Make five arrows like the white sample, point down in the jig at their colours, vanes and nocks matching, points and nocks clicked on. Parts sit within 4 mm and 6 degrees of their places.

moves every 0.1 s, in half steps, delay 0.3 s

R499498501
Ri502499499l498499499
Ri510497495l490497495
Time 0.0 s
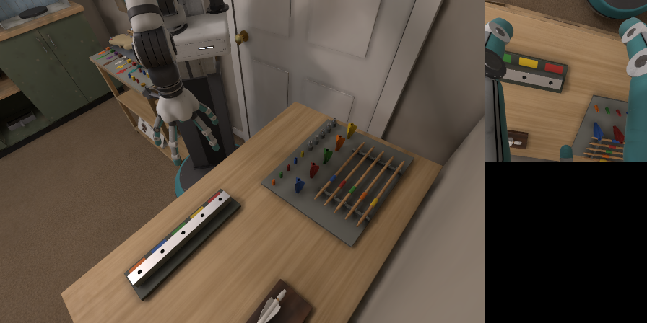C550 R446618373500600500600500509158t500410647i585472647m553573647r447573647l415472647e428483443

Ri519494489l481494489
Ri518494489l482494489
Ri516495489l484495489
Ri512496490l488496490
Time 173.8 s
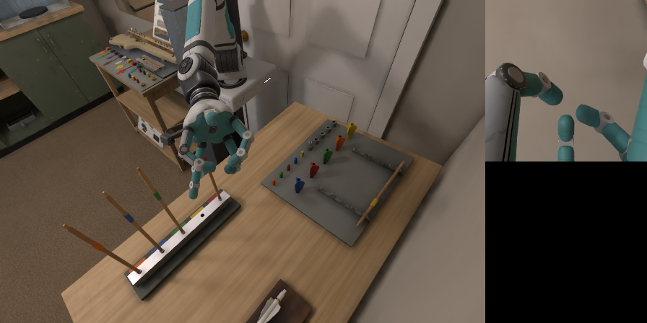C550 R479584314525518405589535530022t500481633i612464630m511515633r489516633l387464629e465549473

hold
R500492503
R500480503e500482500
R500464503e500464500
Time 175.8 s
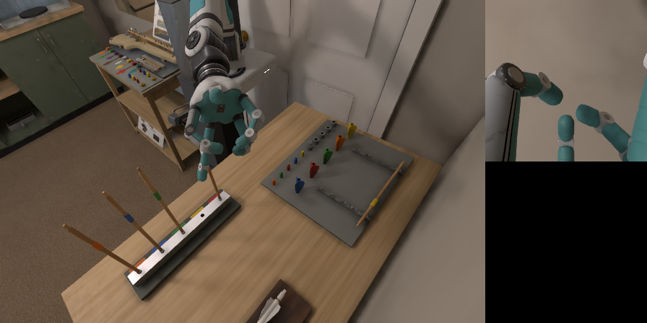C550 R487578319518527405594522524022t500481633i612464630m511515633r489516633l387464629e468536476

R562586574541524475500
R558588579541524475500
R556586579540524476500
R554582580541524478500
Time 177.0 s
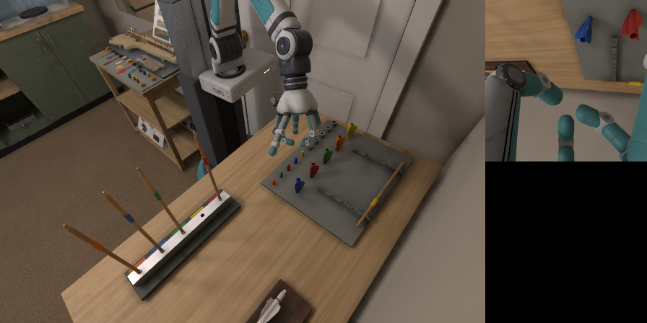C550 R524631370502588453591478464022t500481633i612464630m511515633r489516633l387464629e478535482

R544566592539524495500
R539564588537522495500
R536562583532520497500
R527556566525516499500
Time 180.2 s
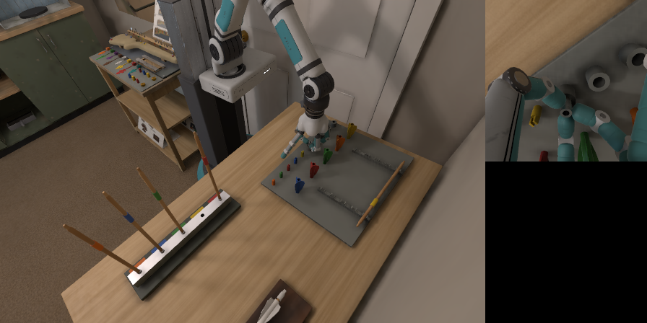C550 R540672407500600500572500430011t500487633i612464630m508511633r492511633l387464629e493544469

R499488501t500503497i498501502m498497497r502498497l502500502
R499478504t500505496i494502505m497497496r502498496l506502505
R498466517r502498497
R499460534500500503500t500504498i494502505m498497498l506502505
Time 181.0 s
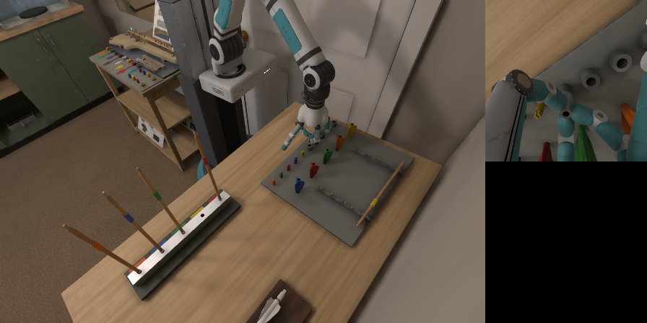C550 R540664415499600500571501430008t500488633i605466636m507509633r493510632l394466635e490539477

R493524598
R493534571501500499500i497501502l503501502
R494540540
R497538516
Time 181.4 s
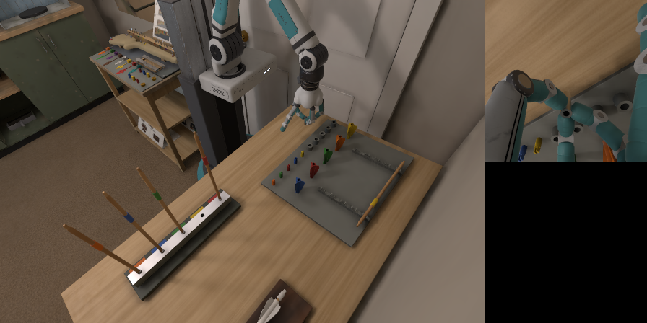C550 R539666438499600499571500430008t500488633i599468640m507509633r493510633l400468639e485534489

R497528503
R497516500
R496506499
R493502496
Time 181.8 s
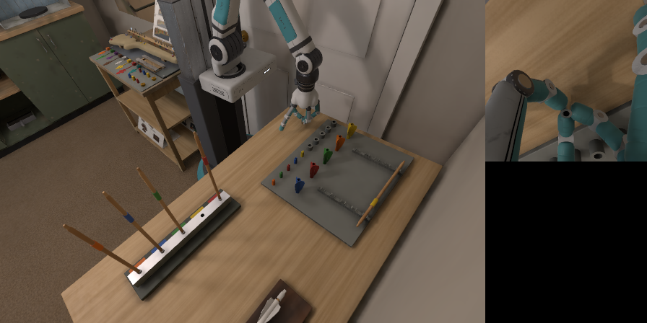C550 R539674444499600500571501430008t500488633i597469641m507509633r493510633l403469641e488535487

R490502491
R487502488
R488502492
R491504495t500503498m498498499r501498499
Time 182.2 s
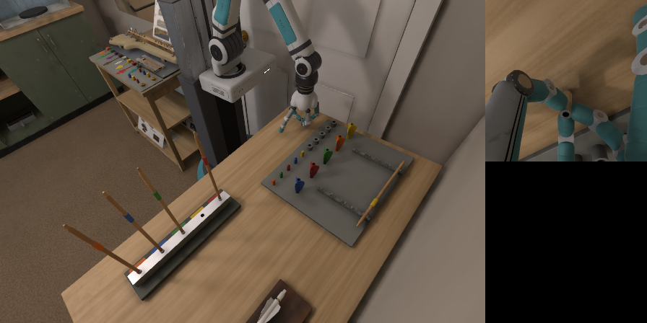C550 R538675443500600500571500430008t500489633i597469641m507509633r493510633l403469641e488536487

R493502496t500501499m499499499r501499499
Rt500499500m500501500r500500499
Rr500500499
Rt500499500m501501500r500501499
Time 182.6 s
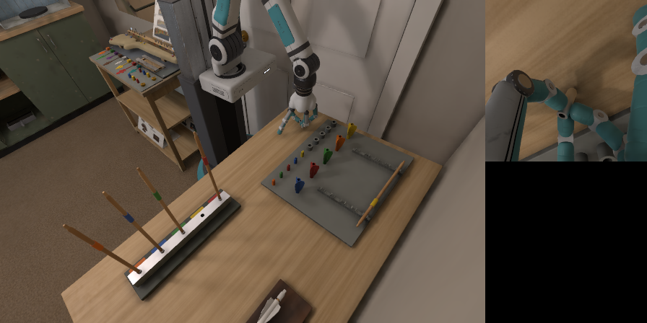C550 R537675441500600500571500430008t500488633i597469641m507509633r492510633l403469641e488536486

Rm501501500
Rt500497499m502503500r498503499
Rt500492499i505498497m504506500r496505500l495498497
Ri510496493m504506500r496505500l490497493
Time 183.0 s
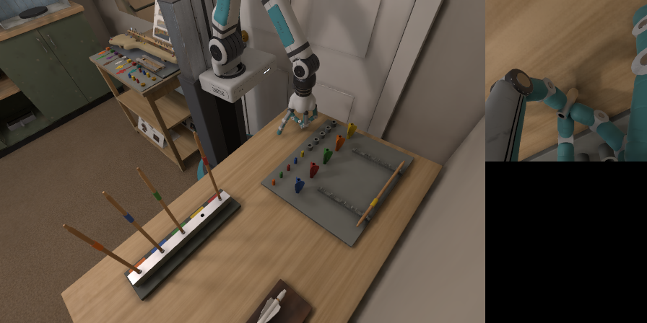C550 R536676441499600500571501430011t500487633i597469641m508510633r492512633l403469641e488536486

Rt500495500i511496492l489496492
Ri509497493l491497492
Ri507498494l493498494
hold
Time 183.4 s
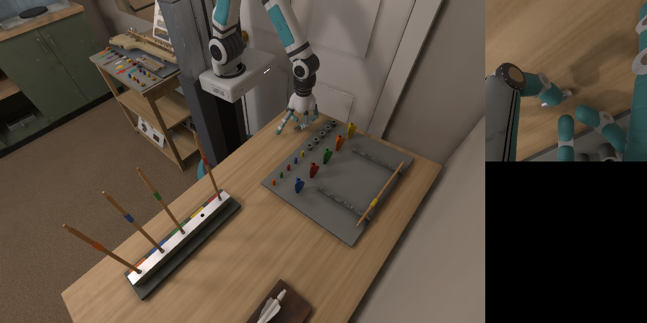C550 R536676441499600500571501430024t500479632i605466636m512516632r488516632l395466636e488536486

R494496495i503499497l497499497
R487494488l498499498
R478492480i502499498
R473490476i503499497
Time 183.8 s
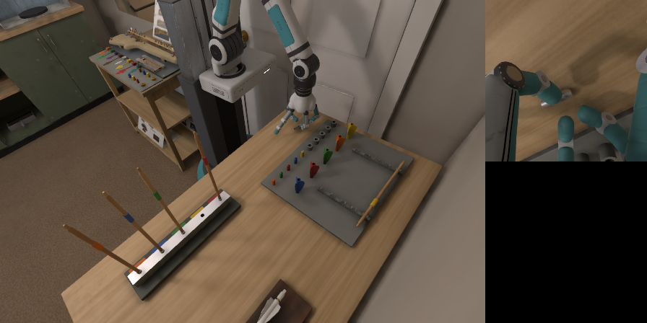C550 R536675441499600500571501430026t500479632i611464631m512517633r488517633l388464630e488536486

R476490479
R484492485
R491494492
hold
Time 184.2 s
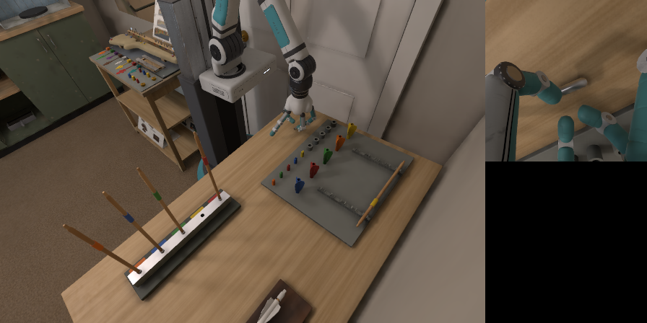C550 R531674436500600500571501430026t500479632i611464630m512517633r488517633l387463629e485535485

hold
hold
R503504505499504501500i501500499
R509510514497510500500t500503499i499500500m498498499r502498499l503501503
R514516520496516502500t500501500i501500499m499499500r501499500l500500501
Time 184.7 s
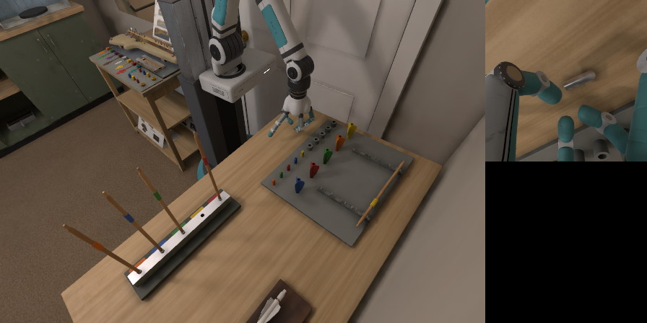C550 R531673435499600500571501430026t500479632i612464630m512517633r488517633l387463629e485535485

R514520523497520503500t500501499m499499499r501499499
R509524516499514501500t500502499i501500499m499498499r501498499l503501502
R503524508500508500500t500500501i504499497m499500500r500499500l500500499
R500516503t500502499i502499498m499499499r501498499l501500500
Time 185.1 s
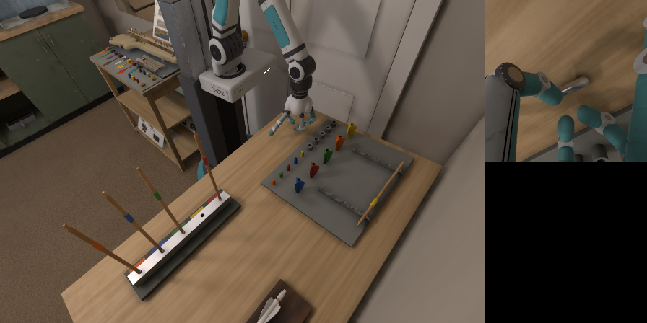C550 R533676438498600498565500424023t500481632i609464633m511515632r489516632l388463630e488536485

R499508501t500500501i504499496m500500501r500500501l496499496
R497502500t500504501m498497501r502497501
R497502500t500504501r502497501
Rt500505500m497496500r503496500
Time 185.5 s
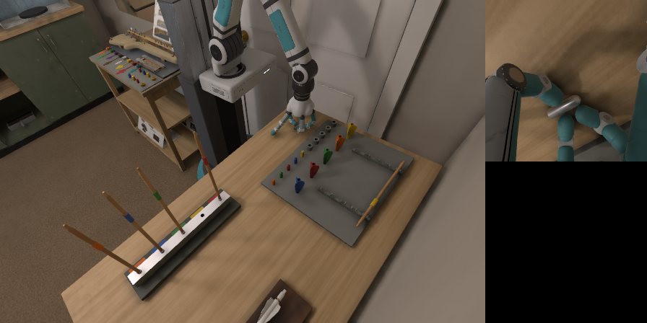C550 R534680440497600498560500420020t500482632i611464631m510515632r489514632l392465634e490537483

Rt500505500m497496500r503496500
Rt500505500m497496500r503496500
Rt500501499m500500499r501500499
R497500500t500502498i497501503m499498498r501498498l497499498
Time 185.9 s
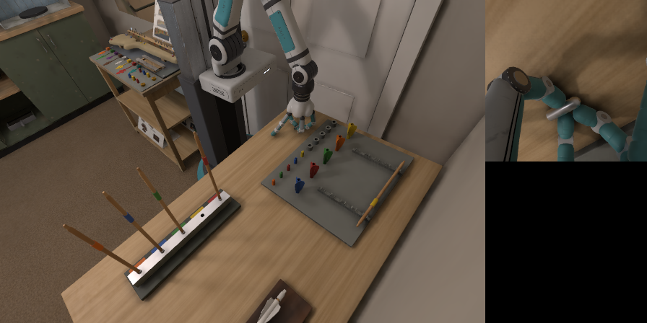C550 R534681440497600498560500420013t500486633i613464629m508512632r491512633l392465633e491537483

R497494500i495501505r501498497l500500499
R499484499t500503498i494502505l501500501
R507472493i494502505l504501503
R519462482499498501500r501498499l506502505
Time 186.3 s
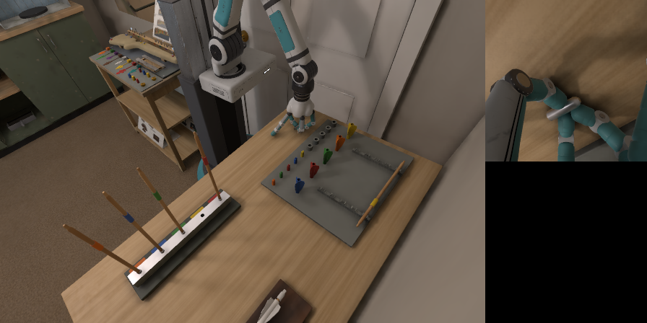C550 R534681440497600498560500420011t500487633i612464630m508511632r492511633l391465633e490537483

R539454468499496501500i495502504l504501503
R557448454500494500500l503501502
R572446441500494500500
R581446433499494501500l502501501
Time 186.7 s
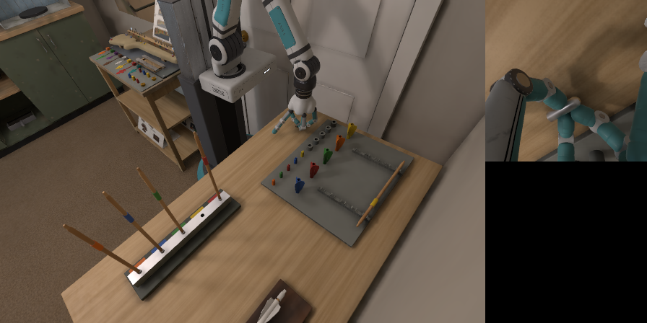C550 R537674437497600498561500421010t500487633i606466635m508511632r492511632l395466636e489536485

R584448430499494501500
R587452430500494500500
R589462430499496499500
R592474432499496499500
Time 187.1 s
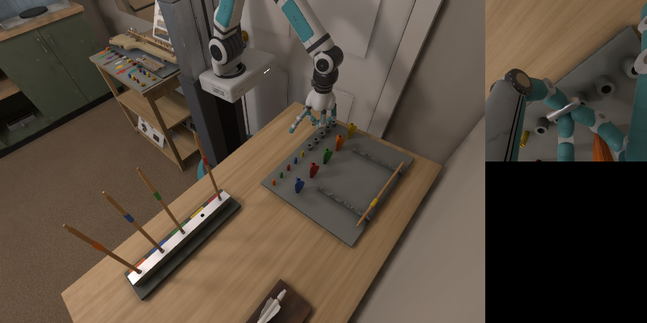C550 R554663424496600497565500424010t500487633i602467638m508511632r492511633l398467638e496540479

R597492436499494499500
R601508440499494499500
R604520446497494497500
R603526450497494495500
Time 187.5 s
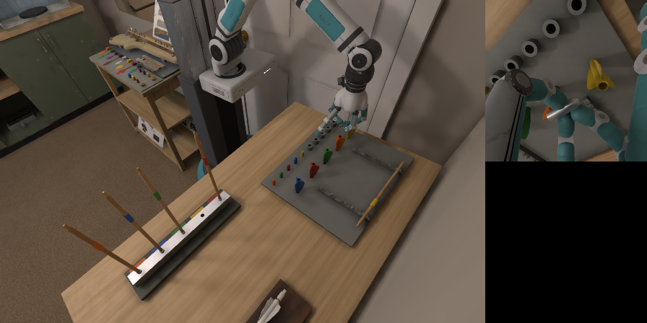C550 R574656409496600497567501426010t500487633i602467638m508511632r492511633l398467638e509551470

R601528453495496493500
R598528456492498491500
R591528461492498488500
R580528464491496486500
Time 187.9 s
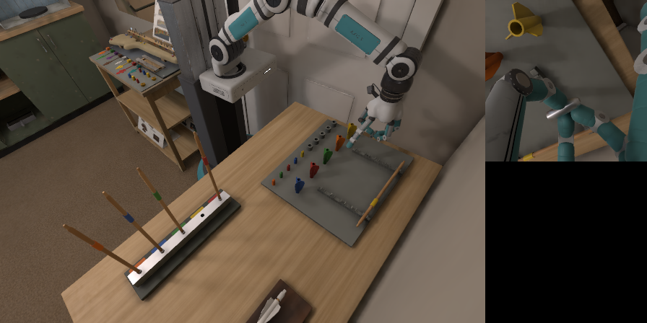C550 R597661398497600496570499429010t500487633i602467638m508511632r492511633l398467638e524571460

R559530472492498488500
R540532479494500489500
R517530483495500493500
R502528489
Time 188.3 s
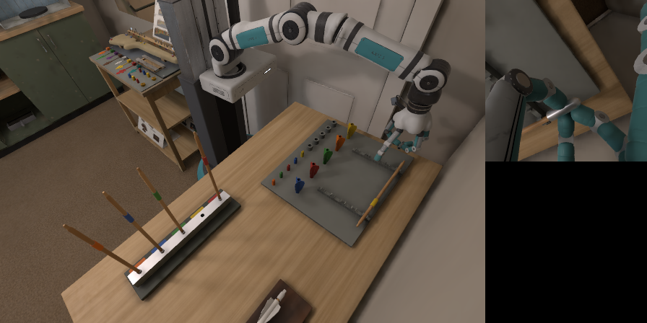C550 R616668390504600491572491431010t500487633i602467638m508511632r492511633l398467638e533591456

R495520493497500497500
R496512496
hold
hold
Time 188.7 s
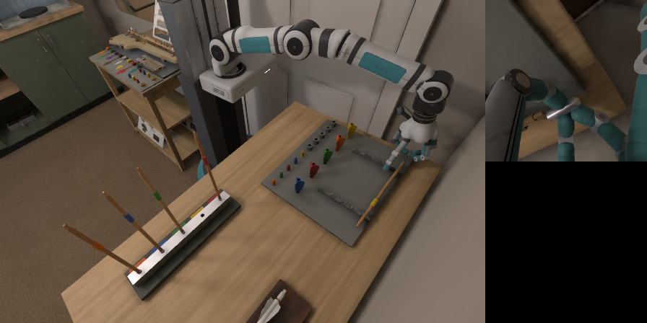C550 R620674387508599489571487431010t500487633i602467638m508511632r492511633l398467638e534597455

hold
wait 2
R496498502
hold
R496496502
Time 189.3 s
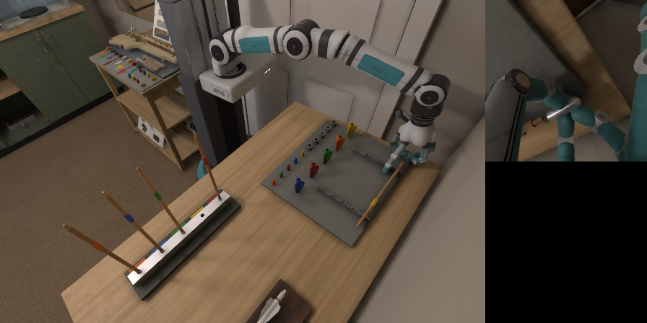C550 R620676386508599488571486431010t500487633i602467638m508511632r492511633l398467638e534597455

hold
hold
hold
R494498498
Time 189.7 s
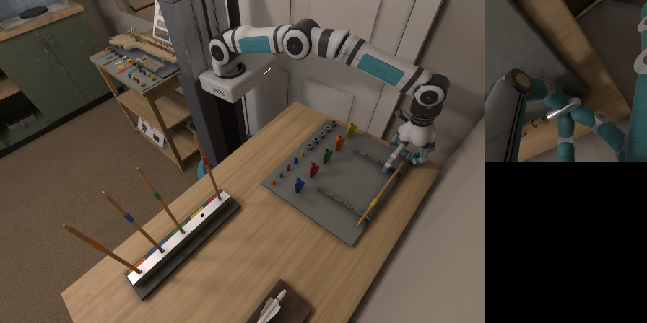C550 R619675387508599488571486431010t500487633i602467638m508511632r492511633l398467638e534596455

R493500496
R490500494
R490500494501498501500
R490498494
R491498495
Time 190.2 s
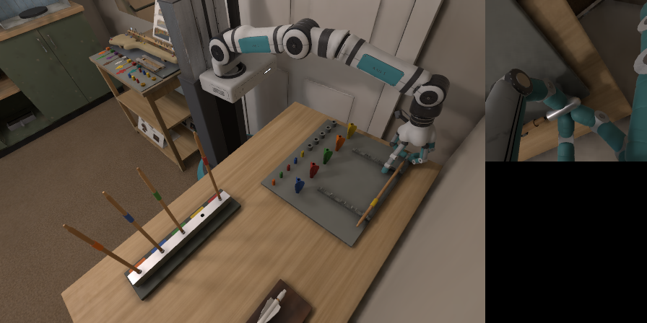C550 R619676386508599488571486431010t500487633i602467638m508511632r492511633l398467638e533596454

R493496496
R491496498
R490496499
R491494498
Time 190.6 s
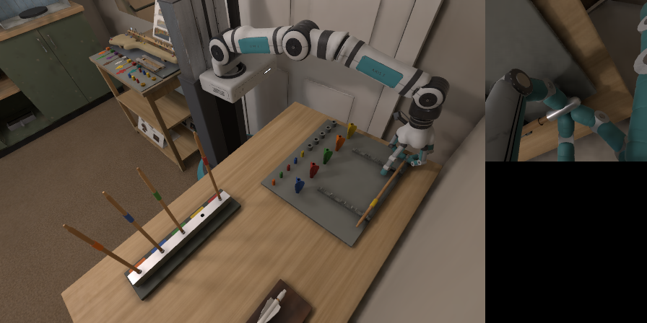C550 R617676384508599489572487432010t500487633i602467638m508511632r492511633l398467638e533596454

R494494498
R494496498
hold
Rm500498499r500497499
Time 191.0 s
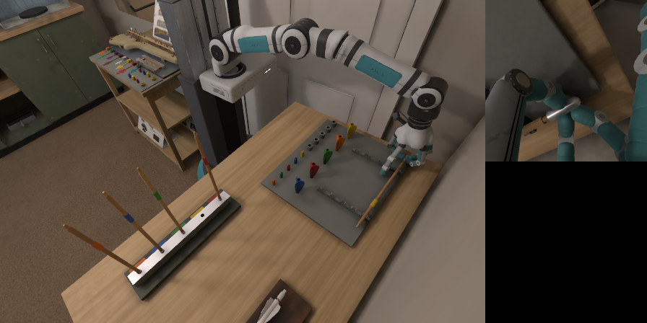C550 R616675384508599489572487432010t500487633i602467638m508511632r492511633l398467638e532595453

R496498502
hold
hold
R496500499
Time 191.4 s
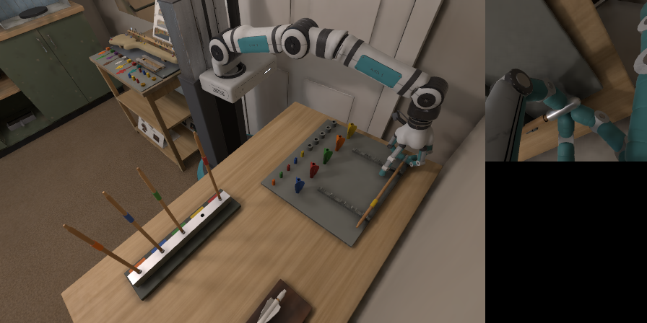C550 R616675384508599489572487432010t500487633i602467638m508511632r492511633l398467638e532595453

hold
R494500495
R491498492
R490498491
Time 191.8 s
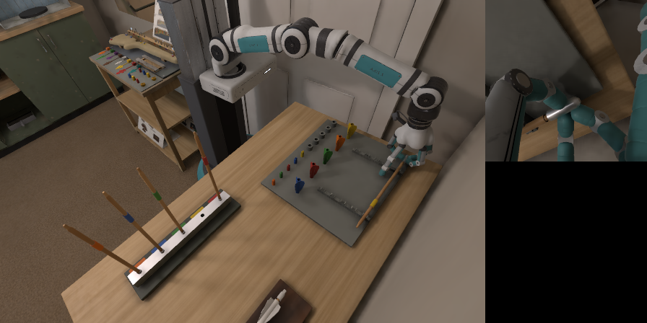C550 R616676384508599489572487432010t500487633i602467638m508511632r492511633l398467638e532595453

R491496495
R496498499
R500498503
R502498507
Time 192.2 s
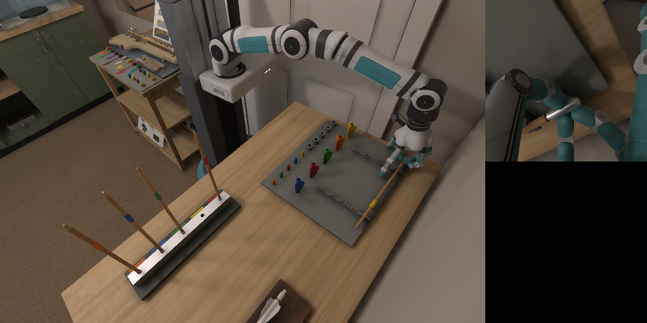C550 R615676382508599489572487432010t500487633i602467638m508511632r492510633l398467638e532595453

R502496507
hold
R499498501
hold
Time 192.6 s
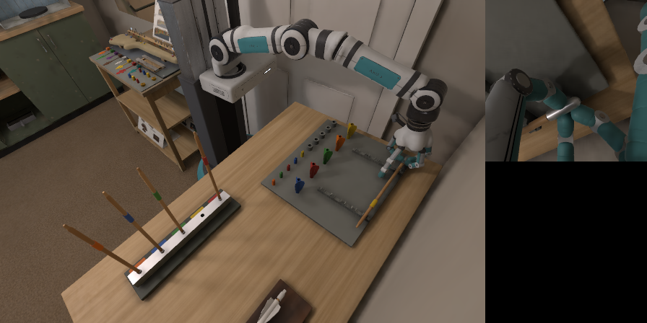C550 R615676383508599489572487432010t500487633i602467638m508511632r492510633l398467638e532595453

hold
R497496500m500498500r501498499
R497494500t500501500m500499500r500499500
R497490500t500499500m500501500r500501500
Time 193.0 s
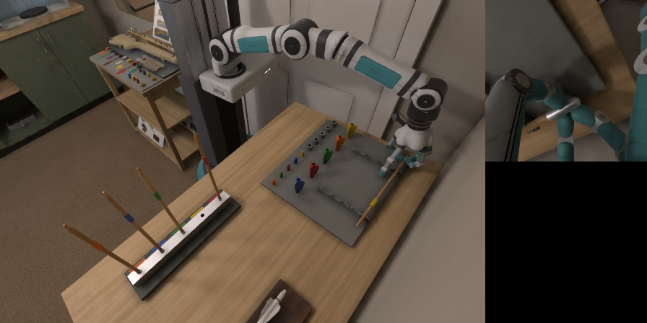C550 R616676383508599489572487432010t500487633i602467638m508511632r492510633l398467638e532595453

R496484499r499501500
R490472494500502497500t500499499m501501499
R481464486t500501500m500499500r500499500
R461462465t500498500i502499499m501501500r499501500l498499499
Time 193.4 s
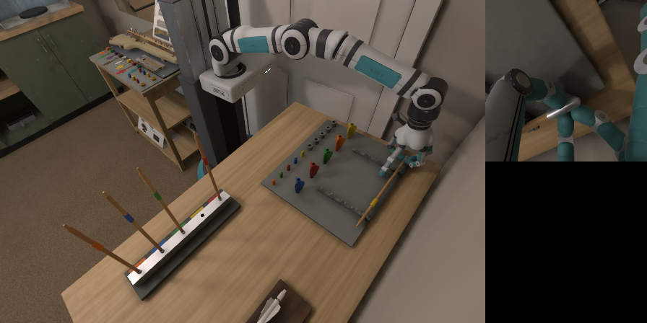C550 R616675383508599489572487432012t500486633i602467638m508512633r492511633l398467638e532595453

R443468447501500499500t500496500i506498495m502502500r498503499l494498495
R426476429501500496500i508497493l492497494
R417486421500500494500i504498496r499502500l492497494
R424496429l494498495
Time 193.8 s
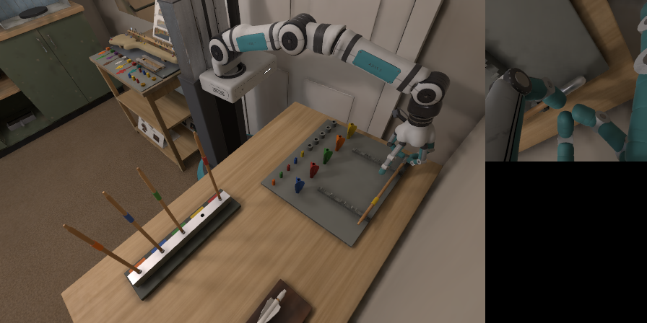C550 R610668377509599488571486431013t500485633i603467637m508512632r491512633l397467637e528589450

R440502447500500497500
R464508468l499500499
R481510486499500499500l496499497
R493506496i505499496
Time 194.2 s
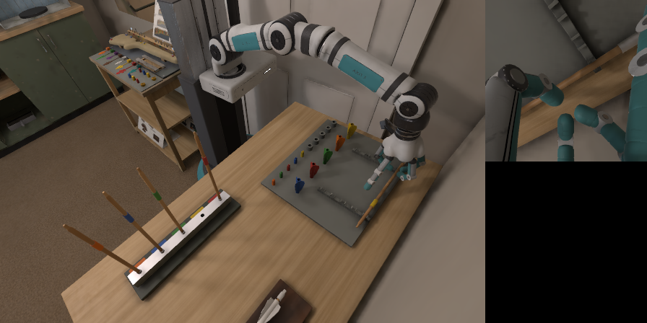C550 R595666362512599489571484431019t500482633i605466636m510514632r489514633l389464631e520587444

Rl498499497
hold
Ri504499497
Ri504499497l499500500
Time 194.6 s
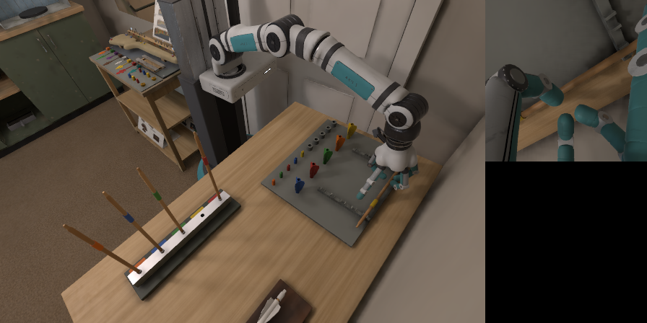C550 R591667359513598488570483431019t500482633i606466636m510514632r489514633l388464629e519587443

Ri504499496l500500501
Ri503499497l500500501
R499498501i503499497
hold
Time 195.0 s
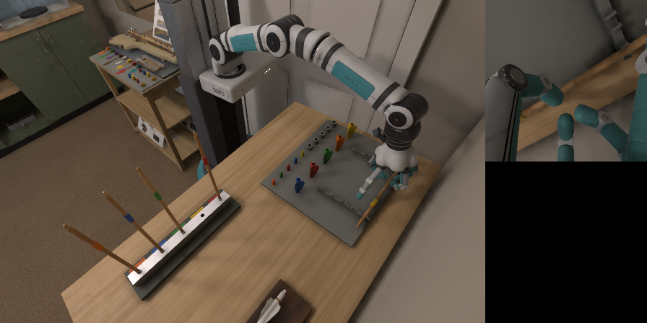C550 R591667359513598488570483431019t500482633i610464632m510514632r489514633l387463628e519587443

hold
Rl499500499
hold
R499502501
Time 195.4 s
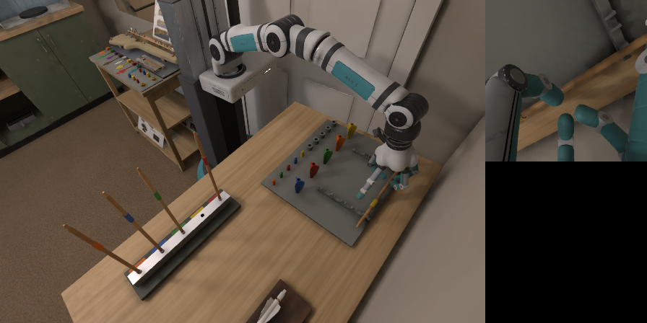C550 R591667359513598488570483431019t500482633i611464631m510514632r489514633l388464630e519587443

R499506501l498499498
R497514500
R497522500
R500526500l499500499
R500526500
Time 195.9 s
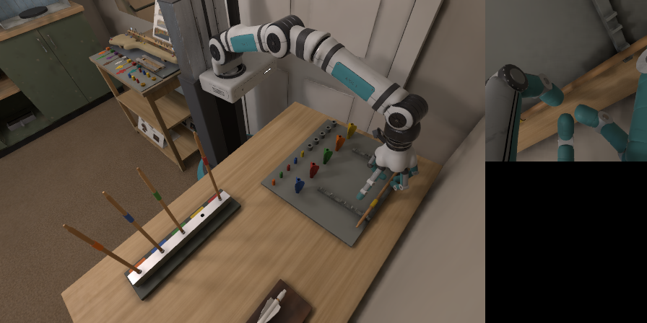C550 R591669359513598488570483431019t500482633i611464631m510514632r489514633l388464630e519588443

R500520500
R499510499
R499502499t500504500i502499498m498498500r503497500
R497502500t500505500m497496500r503496500
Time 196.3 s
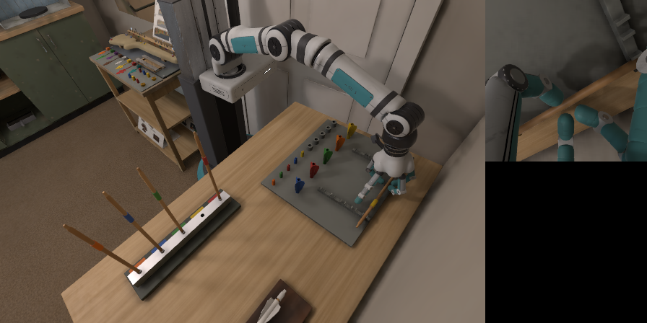C550 R592675359513599488570483431019t500482633i611464631m510514632r489514633l387463629e520591442

Rt500505500r503496500
Rt500505500m497496500r503495499
R499498501t500505500m497496500r503495499
Rt500503498m499498498r502497498l501500501
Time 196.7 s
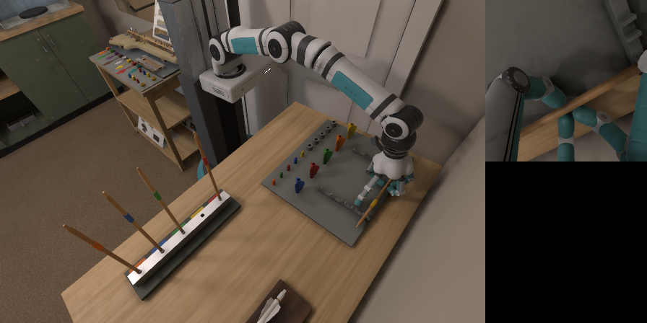C550 R592676358513598488570483431011t500487633i612464630m508511633r492511633l387463629e520591442

Rt500508492i498501502m495493493r505493493l504501504
R499498501t500514486i495502505m492489488r509489487l506502505
R499496501t500515486i492502507m491488488r509488487l506502506
R499488501t500515487i492502506l506502505
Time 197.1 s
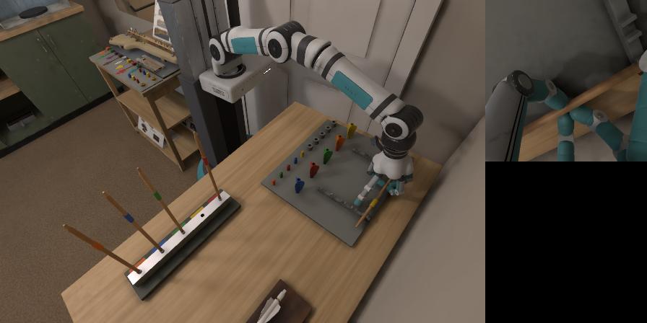C550 R592676358513598488570483431007t500489633i612464630m507509632r493509633l388464630e520591442

R497478500i493502506m492489490r508488490l506502505
R494464498497500500500i495502504l506502505
R490448494t500514488i494502504l506502504
R476436484493498502500
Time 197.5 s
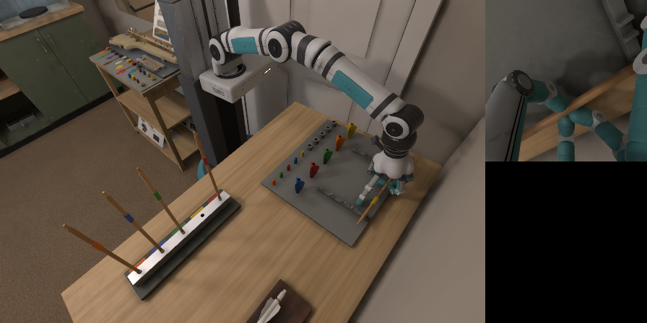C550 R592674358513598488570483431005t500490631i603466637m506509631r494509631l395466636e520590442

R458434468486496504500i498501501
R439434454480496504500i497501502l504501502
R423436442476496506500i496501502l505502503
R411436437472494507500l506502503
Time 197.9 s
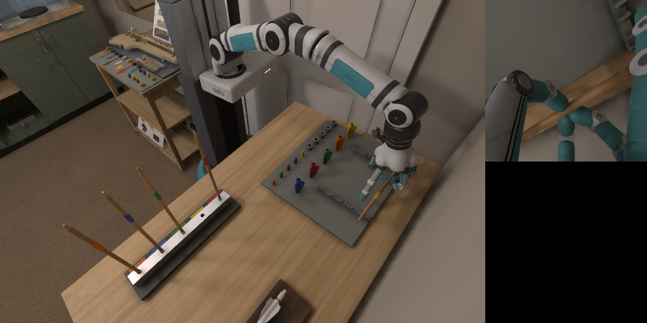C550 R587662354512598482572479433005t500490631i598468641m506509631r494509631l401468640e516583444

R408438437471492509500
R407436439469490510500i497501501l504501502
R406436443469490510500i497501501l504501502
R405436445468490509500
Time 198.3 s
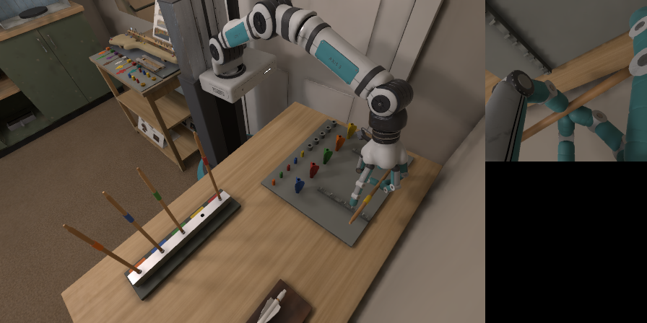C550 R569649340508593464576471442005t500490631i594469643m506509631r494509631l407470643e507570446

R405436448468488509500i497501501
R404434449467486510500
R402432453467486510500
R400432456467486510500
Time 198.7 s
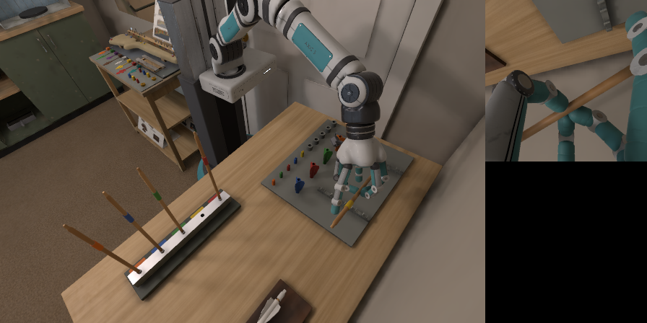C550 R549635327506582444582464456005t500490631i590470644m506509631r494509631l410471645e497559449

R400430459465486512500
R400430462465484512500
R400428468465482512500
R399428472465482512500
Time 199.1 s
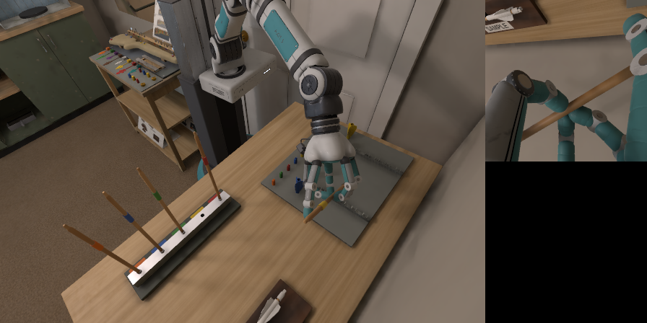C550 R528620317507566426589462475005t500490631i589471645m506509631r494509631l411471645e487551454

R398426476464482513500
R396424482464482513500
R396424491467480513500
R394426499467480513500
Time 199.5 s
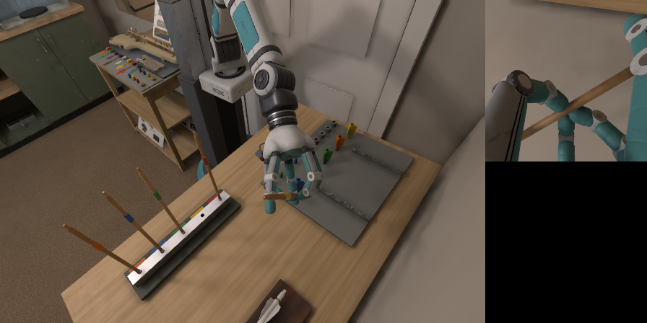C550 R507604309513546412595468497005t500490631i589471645m506509631r494509631l411471645e476545459

R391428508467480513500
R389436519468482512500
R390448531469480510500
R391466545472478507500
